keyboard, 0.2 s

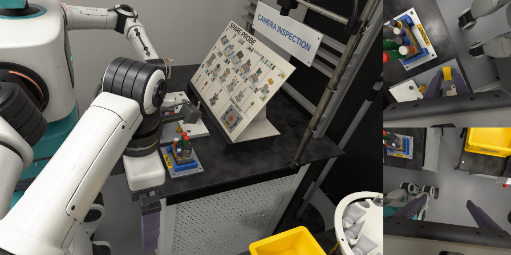R -53 429 283, 0 100 0, 36 0 -93, 128. L -74 632 725, 0 100 0, -100 0 -7, 34. Base. Camera 653, 6 63 78, 100 -9 0

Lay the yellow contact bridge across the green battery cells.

L> e1 x22
